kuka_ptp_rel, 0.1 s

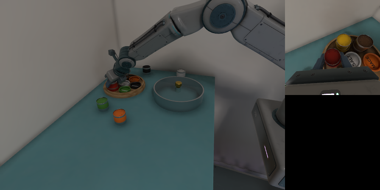R joints -11 54 -14 72 -22 19 46, 830 -20 909, 61 -25 -75, -37 -93 1, 49. Torso joints 501. Base. Camera 402 565 1294, 34 -76 -55, -92 -38 -5

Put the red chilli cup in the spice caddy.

PTP_REL {A1 -0.06, A2 -0.03, A3 -0.08, A4 0.07, A5 -0.02, A6 -0.08, A7 0.05}
GRIP(63.6)
